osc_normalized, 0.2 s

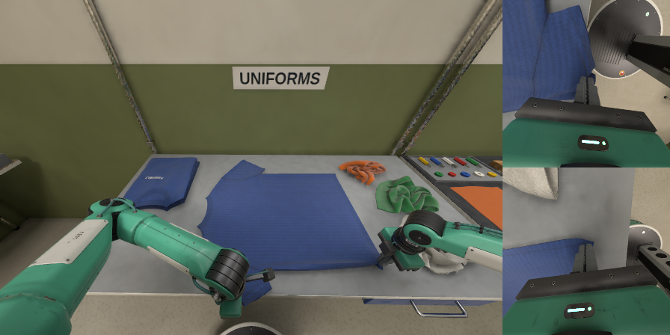R 368 -443 832, 0 0 -100, -100 0 0, 2. L 266 46 834, 0 0 -100, -100 0 0, 2. Base. Head 0 40. Camera 139 -2 1435, 76 0 -64, 0 -100 0

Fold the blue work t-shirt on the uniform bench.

[-0.049, 0.004, 0.006, 0.000, 0.000, 0.000, 1.00, -0.050, 0.002, 0.003, 0.000, 0.000, 0.000, 1.00, 0.000, 0.000, 0.000, 0.000, 0.000]
